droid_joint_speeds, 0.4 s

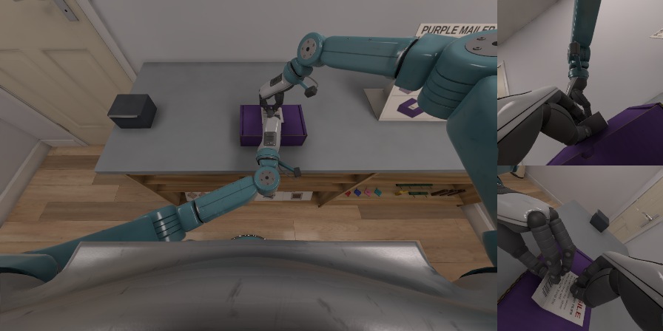R joints 98 21 -108 63 122 -49 -51, 594 -79 838, -1 -10 -100, 17 98 -10, 0, tips 12 43 122, 21 45 123, 3 47 123. L joints 31 -2 -66 86 105 62 -86, 535 -85 853, 84 -15 -52, -54 -7 -84, 5, tips 15 -34 124, 21 -53 125, 4 -55 125. Torso joints 244. Base. Head 0 63. Camera 156 0 1278, 45 0 -89, 0 -100 0

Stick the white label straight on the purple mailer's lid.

[0.00, 0.00, 0.00, 0.00, 0.00, 0.00, 0.00, 1.00, 0.000, 0.000, 0.000, 0.000, 0.000, 0.000, 0.000, 0.000, 0.000, 0.00, 0.00, 0.01, 0.02, 0.01, 0.00, -0.03, 0.65, 0.000, 0.043, 0.001, 0.000, -0.033, 0.000, 0.000, -0.028, 0.000, 0.000, 0.000, 0.000, 0.000, 0.00, 0.00]
